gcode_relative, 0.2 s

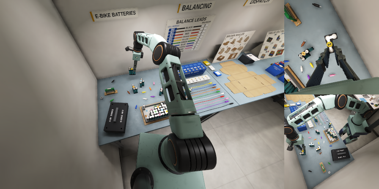R 673 282 153, -1 17 -99, 100 9 1, 19. Base. Camera -9 143 752, 56 6 -83, 10 -99 0

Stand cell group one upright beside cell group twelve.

G91 G1 X-20.0 Y-15.9 Z15.6 A-0.1 B-0.1 C-7.4 S9.0
